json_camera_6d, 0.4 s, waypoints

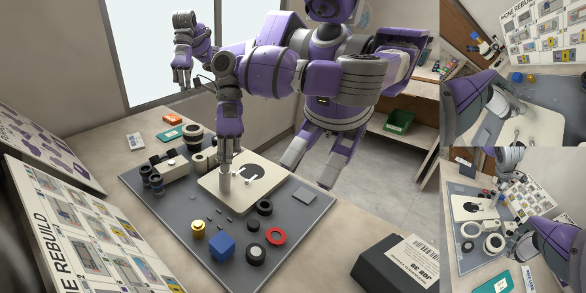R -114 -206 849, 1 83 56, -10 55 -83, 4, tips 15 37 125, 24 56 125, 6 57 125, -10 40 66. L 13 23 629, 1 84 55, -4 -55 84, 18, tips 14 -31 124, 24 -64 125, 6 -64 125, -10 -40 64. Base. Camera 514, -1 -83 -55
{"right": {"position": [-0.114, -0.206, 0.849], "rotation": [0.995, 0.050, -0.088, -0.101, 0.554, -0.826], "gripper": 0.004, "thumb": [0.015, 0.037, 0.125], "index": [0.024, 0.056, 0.125], "middle": [0.006, 0.057, 0.125], "ring": [-0.010, 0.040, 0.066]}, "left": {"position": [0.013, 0.023, 0.629], "rotation": [-0.999, 0.031, -0.029, -0.041, -0.548, 0.835], "gripper": 0.018, "thumb": [0.014, -0.031, 0.124], "index": [0.024, -0.064, 0.125], "middle": [0.006, -0.064, 0.125], "ring": [-0.010, -0.040, 0.064]}, "base": [0.000, 0.000, 0.000]}

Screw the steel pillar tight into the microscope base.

{"right": {"position": [-0.114, -0.206, 0.848], "rotation": [0.995, 0.050, -0.087, -0.101, 0.553, -0.827], "gripper": 0.004, "thumb": [0.015, 0.037, 0.124], "index": [0.024, 0.056, 0.125], "middle": [0.006, 0.057, 0.125], "ring": [-0.010, 0.040, 0.066]}, "left": {"position": [0.013, 0.022, 0.628], "rotation": [-0.999, -0.012, 0.030, 0.031, -0.552, 0.834], "gripper": 0.002, "thumb": [0.017, -0.051, 0.117], "index": [0.022, -0.053, 0.122], "middle": [0.005, -0.055, 0.122], "ring": [-0.010, -0.040, 0.061]}, "base": [0.000, 0.000, 0.000]}
